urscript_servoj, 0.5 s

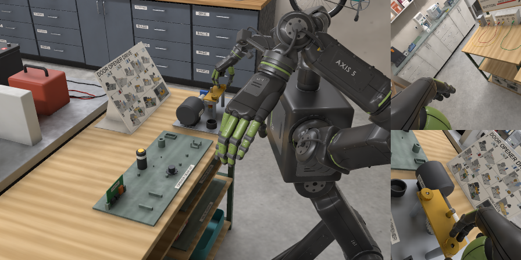R joints 87 122 -95 77 127 -63 -65, 182 -691 125, 2 -1 -100, 99 16 2, 33, tips 14 23 124, 24 70 125, 6 71 125, -10 41 66, -22 39 59. L joints 28 129 19 104 111 -102 54, 269 415 509, 0 1 -100, -77 -64 -1, 96, tips 15 12 123, 21 -106 124, 4 -106 125, -13 -107 122, -28 -104 102. Torso joints 450. Base. Camera 385 1085 939, -3 -86 -51, -100 5 -1
servoj([1.5157, 2.1263, -1.6600, 1.3395, 2.2234, -1.0950, -1.1415]) # right
rq_move(168) # right
set_thumb([0.014, 0.023, 0.124]) # right
set_index([0.024, 0.070, 0.125]) # right
set_middle([0.006, 0.071, 0.125]) # right
set_ring([-0.010, 0.041, 0.066]) # right
set_little([-0.022, 0.039, 0.059]) # right
servoj([0.4921, 2.2582, 0.3322, 1.8206, 1.9296, -1.7767, 0.9381]) # left
rq_move(0) # left
set_thumb([0.015, 0.012, 0.123]) # left
set_index([0.021, -0.106, 0.124]) # left
set_middle([0.004, -0.106, 0.125]) # left
set_ring([-0.013, -0.107, 0.122]) # left
set_little([-0.028, -0.104, 0.102]) # left
set_torso([0.450])
set_base([0.000, 0.000, 0.0000])

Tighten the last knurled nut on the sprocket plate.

servoj([1.5889, 1.8862, -1.6922, 0.9544, 2.2768, -1.5914, -1.7769]) # right
set_middle([0.006, 0.070, 0.125]) # right
set_little([-0.021, 0.039, 0.059]) # right
servoj([0.4961, 2.2565, 0.3309, 1.8218, 1.9285, -1.7786, 0.9373]) # left
set_base([0.000, 0.000, -0.0003])
